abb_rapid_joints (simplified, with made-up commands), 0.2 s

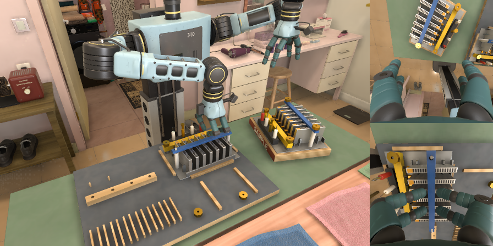R joints 104 34 -106 106 -81 79 -105, 442 -95 117, 0 0 -100, 100 -10 0, 15, tips 19 -15 109, 19 16 109, -19 16 109, -19 -16 108. L joints 116 60 -88 110 -69 108 -36, 406 246 292, 0 0 -100, 0 -100 0, 112, tips 19 66 131, 19 -66 131, -19 -66 131, -19 66 131. Torso joints 728. Base. Camera 964 -510 607, -71 43 -56, 53 85 -3
T_ROB_R: MoveAbsJ [104.2,33.8,-105.8,105.7,-80.9,79.5,-104.8], v10, fine, tool0;
T_ROB_R: g_MoveTo 15.1;
T_ROB_R: Set_thumb [18.6,-15.5,108.6];
T_ROB_R: Set_index [18.6,15.8,108.9];
T_ROB_R: Set_middle [-18.6,15.7,108.6];
T_ROB_R: Set_ring [-18.6,-15.6,108.5];
T_ROB_L: MoveAbsJ [116.0,60.4,-87.7,110.4,-68.6,108.3,-36.2], v10, fine, tool0;
T_ROB_L: g_MoveTo 111.7;
T_ROB_L: Set_thumb [18.6,66.1,131.0];
T_ROB_L: Set_index [18.6,-66.1,131.0];
T_ROB_L: Set_middle [-18.6,-66.1,131.0];
T_ROB_L: Set_ring [-18.6,66.1,131.0];
Set_torso [728.5];
Set_base [0.0,0.0,0.0];

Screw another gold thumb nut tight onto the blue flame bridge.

T_ROB_R: MoveAbsJ [104.9,33.8,-105.0,105.5,-79.9,80.5,-105.1], v50, fine, tool0;
T_ROB_R: g_MoveTo 15.8;
T_ROB_R: Set_thumb [18.6,-16.0,109.4];
T_ROB_R: Set_index [18.6,15.7,109.3];
T_ROB_R: Set_middle [-18.6,15.7,109.1];
T_ROB_R: Set_ring [-18.6,-16.2,109.4];
